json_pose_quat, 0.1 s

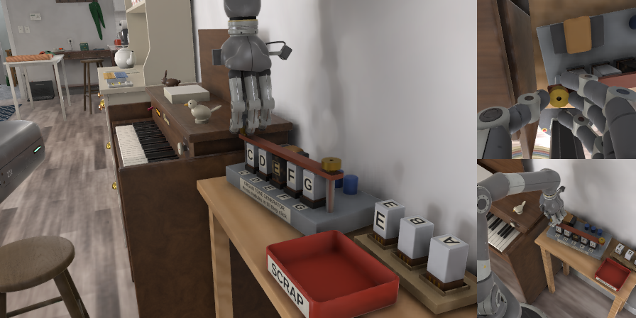R 562 181 935, 0 0 -100, 12 -99 0, 24, tips 0 -21 175, 30 13 176, 0 26 179, -30 13 176. Camera 436 -642 1130, 12 94 -32, 99 -14 -4
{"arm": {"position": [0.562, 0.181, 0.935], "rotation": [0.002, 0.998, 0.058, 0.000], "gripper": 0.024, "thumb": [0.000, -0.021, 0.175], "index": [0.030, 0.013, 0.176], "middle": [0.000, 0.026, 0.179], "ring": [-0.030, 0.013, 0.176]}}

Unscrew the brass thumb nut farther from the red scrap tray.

{"arm": {"position": [0.560, 0.180, 0.934], "rotation": [0.002, 0.960, 0.281, 0.000], "gripper": 0.009, "thumb": [0.000, -0.010, 0.171], "middle": [0.000, 0.011, 0.175]}}
